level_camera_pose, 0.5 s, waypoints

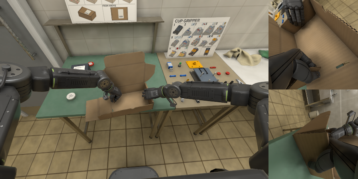R 86 564 412, -13 81 57, -98 -1 -22, 6, tips 11 31 104, 17 48 104, 4 50 104, -10 50 102, -23 50 91. L -125 572 387, -33 94 -7, -85 -33 -40, 0, tips 14 -29 104, 18 -41 105, 4 -43 104, -10 -41 102, -23 -39 92. Base. Camera 1438, 0 77 64, 100 0 0
R521641353487581557402499478006t500500500i500500500m500500500r500500500l500500500 L469643347467594493415467460000t500500500i500500500m500500500r500500500l500500500 B500500500

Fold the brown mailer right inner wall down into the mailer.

R522644354487581558403500478000t502507497i500497499r500499500 L468646346465593490415464461012t500507500i499490501m499491501r500490500l500493500
